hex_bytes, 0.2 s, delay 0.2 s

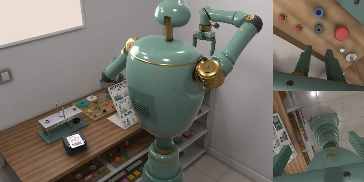R 368 574 1498, 0 100 0, 67 0 -74, 110. L -154 993 1835, 14 99 -7, 40 1 92, 26. Base. Camera 1113, -1 48 87, 100 3 0

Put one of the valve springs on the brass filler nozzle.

80480180180080080000078B93A91E7F27DE7AAC2B800800800
